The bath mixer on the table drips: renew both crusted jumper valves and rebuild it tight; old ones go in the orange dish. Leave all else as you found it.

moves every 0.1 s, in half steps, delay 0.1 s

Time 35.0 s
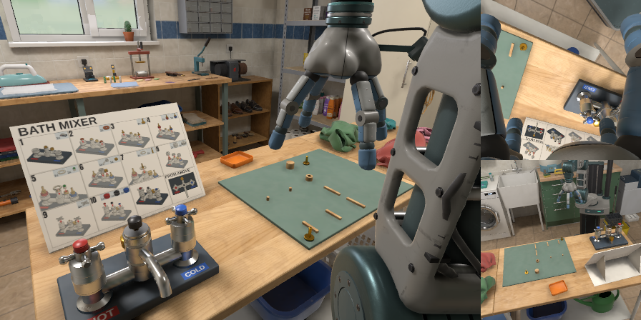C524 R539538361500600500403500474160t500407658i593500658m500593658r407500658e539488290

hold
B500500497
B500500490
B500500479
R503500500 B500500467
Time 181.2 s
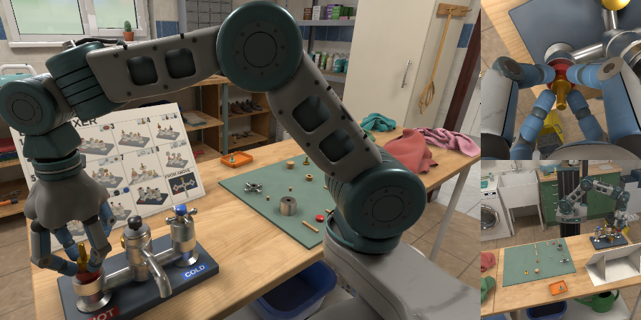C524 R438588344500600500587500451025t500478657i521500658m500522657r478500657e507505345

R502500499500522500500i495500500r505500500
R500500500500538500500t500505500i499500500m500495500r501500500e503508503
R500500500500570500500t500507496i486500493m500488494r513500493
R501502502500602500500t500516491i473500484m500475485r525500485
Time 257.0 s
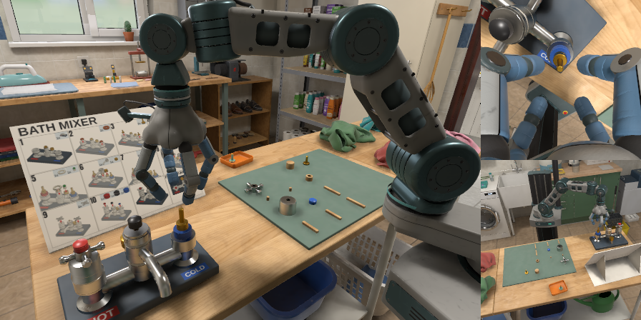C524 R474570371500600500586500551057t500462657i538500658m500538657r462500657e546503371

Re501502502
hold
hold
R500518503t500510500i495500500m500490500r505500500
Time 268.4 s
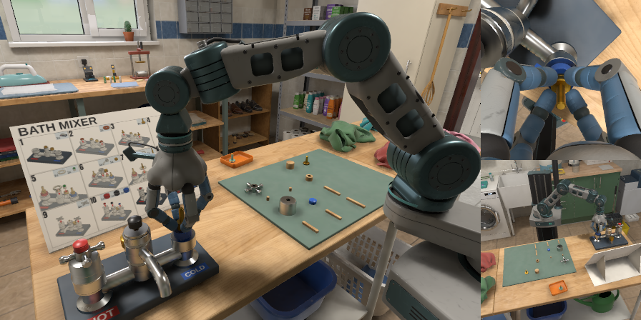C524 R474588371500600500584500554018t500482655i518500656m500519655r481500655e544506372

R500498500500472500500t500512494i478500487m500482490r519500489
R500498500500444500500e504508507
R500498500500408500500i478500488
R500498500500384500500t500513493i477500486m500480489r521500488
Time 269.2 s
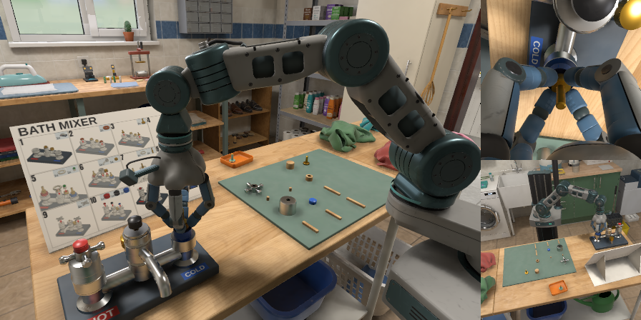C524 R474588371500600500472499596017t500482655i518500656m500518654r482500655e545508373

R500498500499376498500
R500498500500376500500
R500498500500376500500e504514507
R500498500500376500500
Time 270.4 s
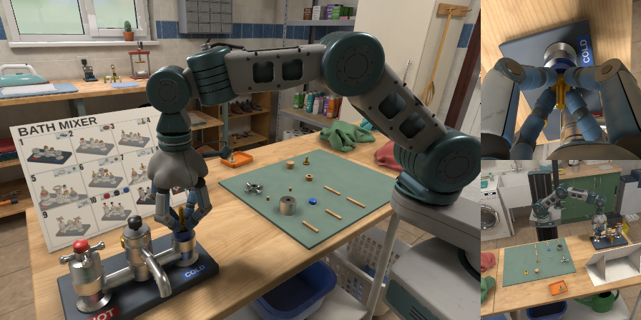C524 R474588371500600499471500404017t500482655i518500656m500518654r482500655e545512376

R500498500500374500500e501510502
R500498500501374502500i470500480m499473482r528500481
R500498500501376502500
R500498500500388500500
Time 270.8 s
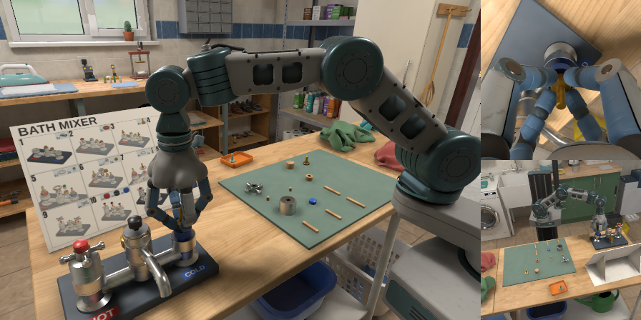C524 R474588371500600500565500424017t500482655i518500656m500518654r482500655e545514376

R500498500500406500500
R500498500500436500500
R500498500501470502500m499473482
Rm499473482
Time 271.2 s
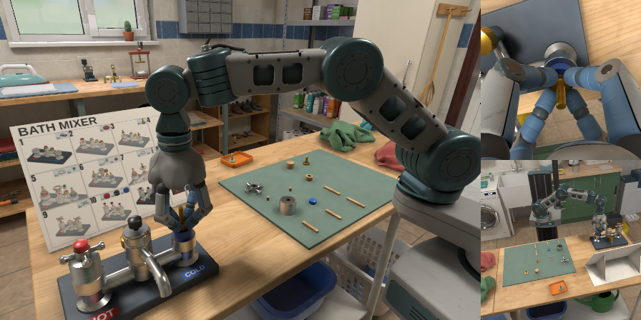C524 R474588371501600500593500463017t500482655i518500656m500518654r482500655e545514376

Rt500512494i478500488m499480489r521500488
Rt500511495i479500489m498482490r519500489
Rt500508496i485500492m499487493r514500492
R500498500500502500500t500503499i495500498m500496498r504500498
R500498500500508500500t500499500i501500500m500501500r499500500
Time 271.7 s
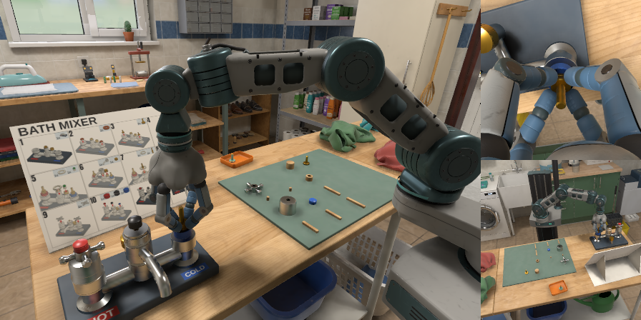C524 R474588371500600501593500463019t500481656i519500657m500519655r481500655e545514376

R500498500500520500500t500499500m500501500r499500500
R500500500500540500500
R500500500500576500500e498504501
R500500500500606500500t500500499
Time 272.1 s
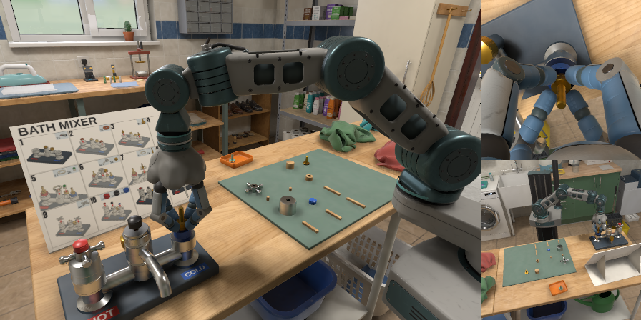C524 R474588371500600501583500444022t500480656i521500657m500521655r479500655e545514376

R500500500500622500500i499500499m500499499
R500500500500626500500
R500500500500626500500
R501500502500624500500i499500498
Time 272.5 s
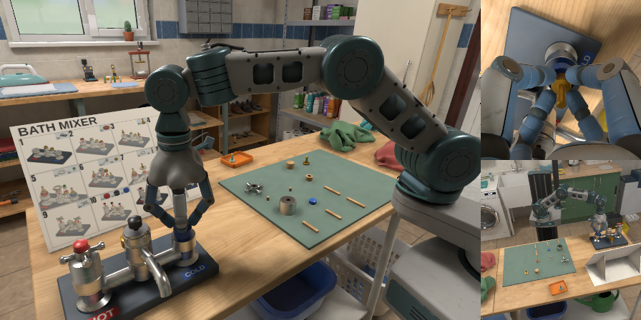C524 R474588371500600500500500400022t500479655i521500657m500520655r480500655e545513375

R500500500500624500500m500499499
R500500500500626500500i498500498
R500500500500626500500i498500499e500498500
R500500500500626500500t500501500i498500500m500499500
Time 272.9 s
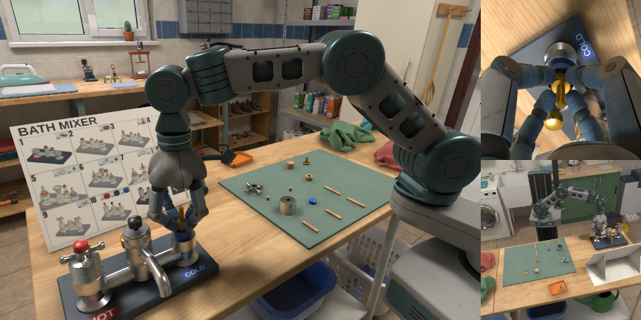C524 R474588371500600500422500438022t500479655i521500655m500520654r480500655e545512375

R501500502500626500500
R500500500500626500500
R500500500500624500500i498500500r501500499
R500500500498624501500
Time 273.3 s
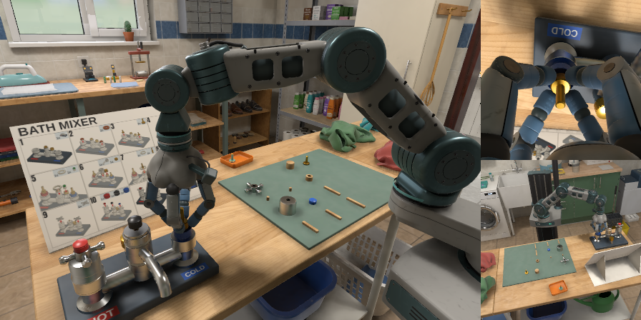C524 R474588371500600500402500522022t500479656i520500656m500520654r479500655e544510374

R501498502498626501500
R501498502500626500500e502496499
R500500500500626500500t500502500
R500500500500624500500
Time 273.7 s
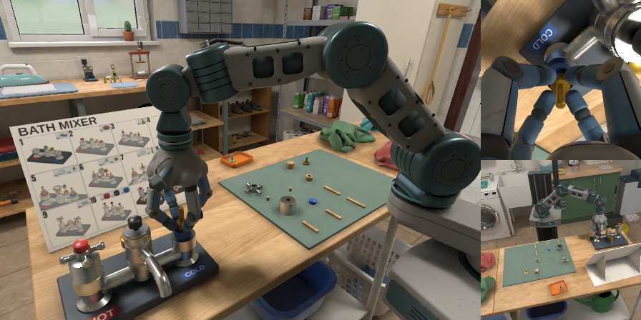C524 R474588371500600500447500585022t500479656i520500656m500520654r479500655e545509374

R502500499500624500500
R500500500500626500500
R501500502500626500500t500501499r502500499
R500500500500622500500
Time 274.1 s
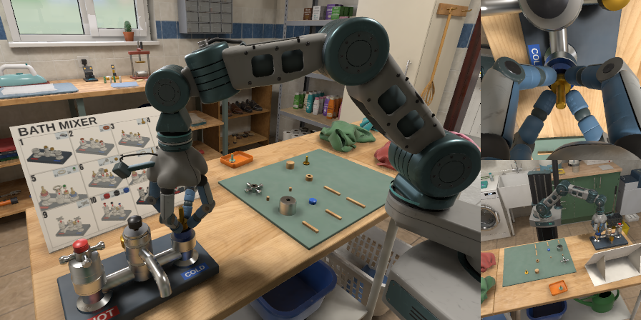C524 R474588371500600500543500590021t500480656i520500656m500520655r479500655e544507372

R500500500500604500500m500498499e499498498
R500500500500580500500
R501500502500546500500
Rr502500500
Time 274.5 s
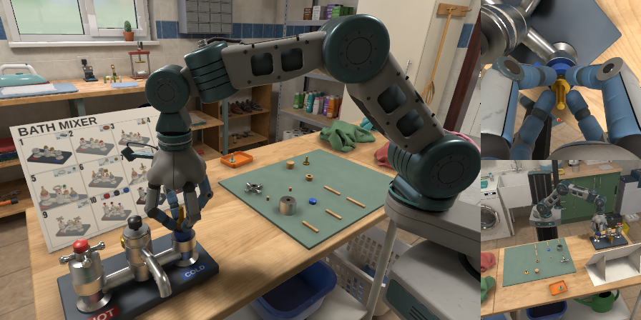C524 R474588371500600500586500551021t500480655i520500656m500520654r480500654e544506372

R500500500
hold
Rt500496502i501500501m500505503r496500503
Rt500502499i492500497m500496499r504500499
R500500500500496500500t500508496i483500491m500487494r513500493
R500500500500494500500t500515492i475500486m500478488r523500487
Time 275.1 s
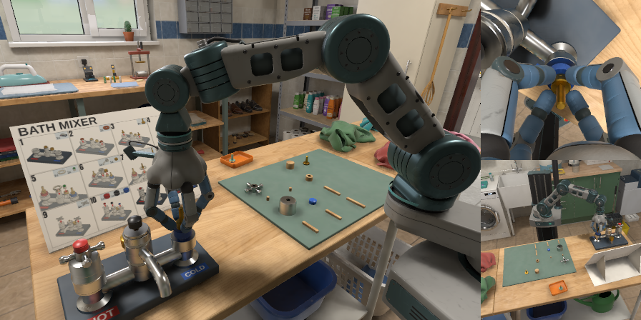C524 R474588371500600500586500550025t500478656i520500657m500522656r478500656e544506372

R502498499500492500500t500512494i479500487m500482490r520500489
R502498499500484500500i479500488r519500490
R502498499500472500500t500510495
R502496499500442500500t500511495i478500487m500481490r520500489
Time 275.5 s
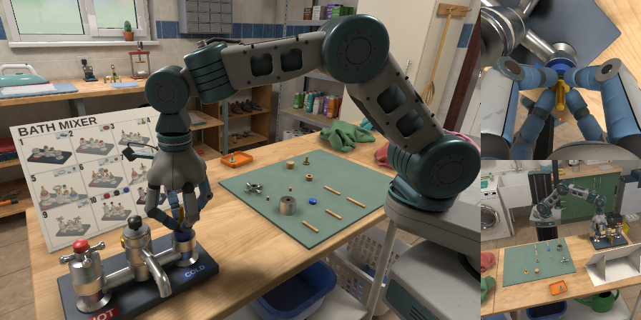C524 R474588371500600500581500558018t500482655i518500656m500519654r481500655e544507372

R502496499500406500500t500513493i475500484m500478487r523500486
R502498499500384500500t500516492i472500482m500475485r526500484
R502498499500376500500t500517490i470500480m500474483r528500482
R503496500500374500500t500516491
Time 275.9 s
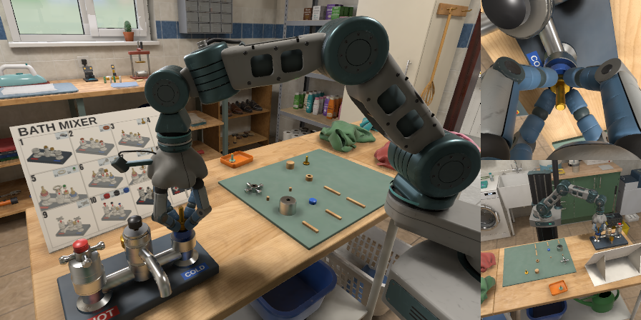C524 R473588371500600500538500593018t500482655i517500656m500518654r481500655e544507373

R501496502500374500500e503512510
R501496502500376500500
R501496502499376498500
R500498500499376498500
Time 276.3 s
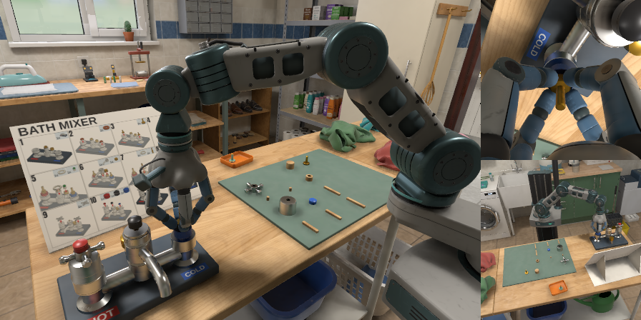C524 R474588371499600500451499587017t500482654i517500656m500518654r481500655e545509374

R501496502500376500500
R501496502498376501500
R500496500500376500500
R500496500500376500500
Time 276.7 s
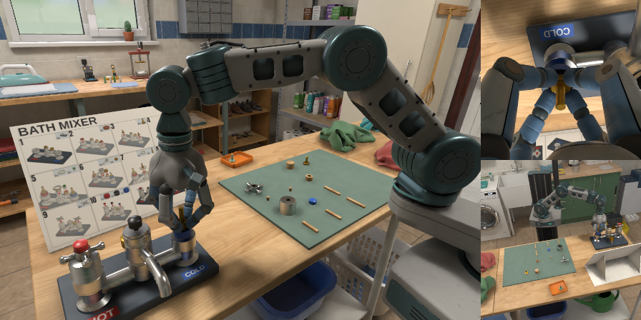C524 R474588371500600500401500517017t500482654i517500656m500518654r481500655e545510375

R500496500500376500500
R498498501500376500500e501514504
R498498501500374500500
R498496501500374500500
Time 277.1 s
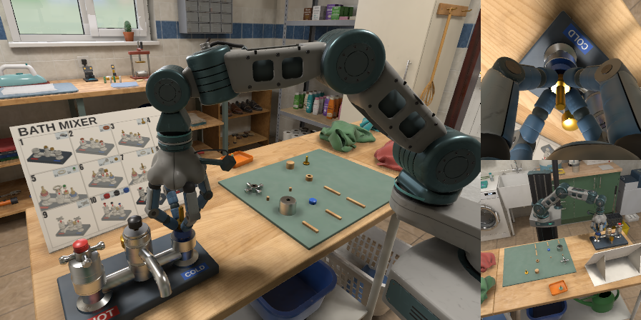C524 R474588371500600499432500426017t500482654i517500656m500518654r481500655e545513376

R498496501500376500500
R500496500501376502500
R500496500500376503500
R500496500500376500500
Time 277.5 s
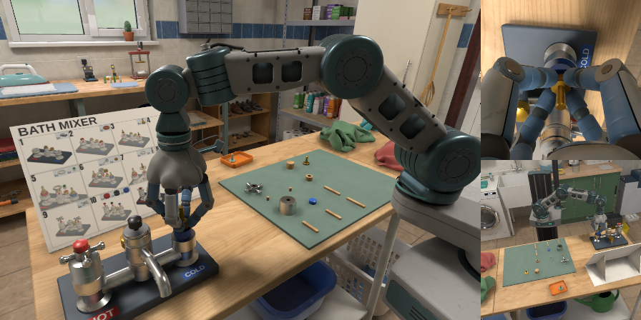C524 R474588371500600500515500401017t500482654i517500656m500518654r481500655e545513376

R499498498500376500500
R499498498500386500500
R500496500501404502500e504506499
R500498500501436502500
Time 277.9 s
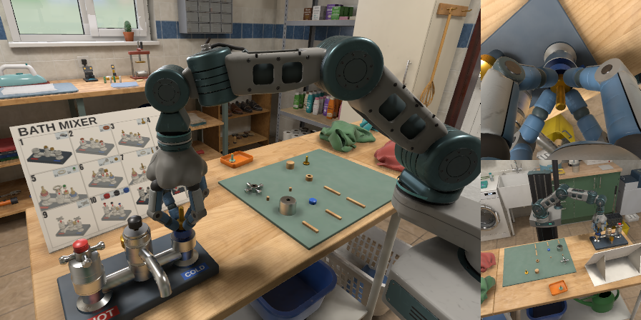C524 R474588371501600500584500445017t500482654i517500656m500518654r481500655e545514376

hold
R500498500500494500500
Rt500510495i478500487m500482490r520500489
Rt500509496i479500488m500484491r518500490
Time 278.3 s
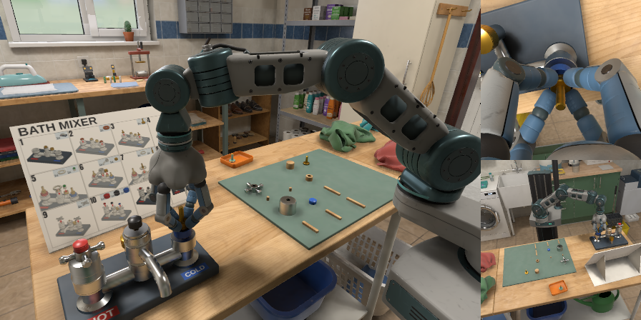C524 R474588371500600501593500463018t500482655i518500656m500519654r481500655e545515376

Rt500507497i485500492m500488494r513500493
R499498498500502500500t500502499i495500498m500496498r504500498
R499498498500506500500t500499500i501500500m500501500r499500500
R500498500500520500500
R500498500500540500500t500500499
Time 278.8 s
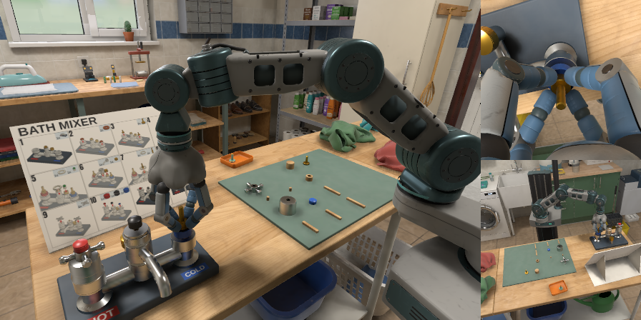C524 R474588371500600501592500460021t500480655i520500656m500520655r480500655e545515376

R502500499500576500500
R502500499500606500500i498500499m500498499r501500499
R502500499500622500500t500501500
R500500500500626500500i497500499m500498499r502500499
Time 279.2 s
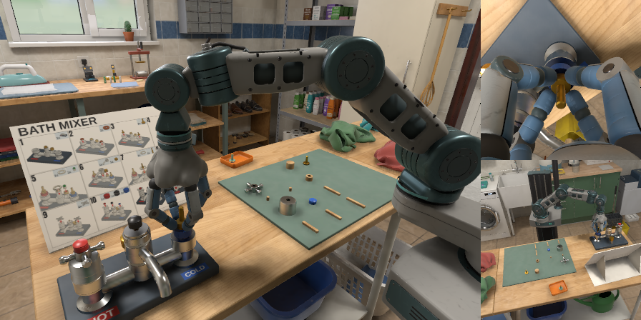C524 R474587371500600501544500410021t500480654i520500656m500520655r479500655e545513375

R500500500500626500500t500502500m500498499
R500500500500624500500i496500498e501500502
R500500500500624500500m500497499
R500500500500626500500t500502499
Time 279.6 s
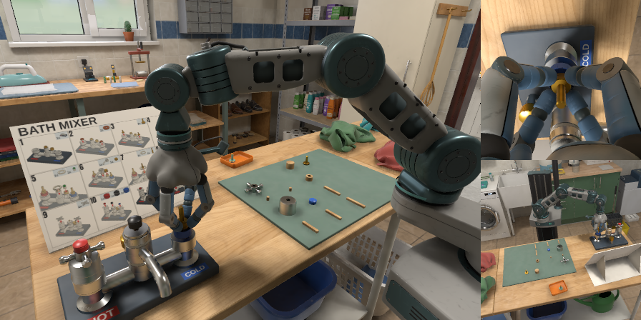C524 R474587371500600500467500405021t500480655i520500656m500520654r480500655e545513375

R500500500500626500500i496500498
R500500500500626500500r502500500
R500500500498626501500i495500498m500497499
R500500500498626501500t500502499
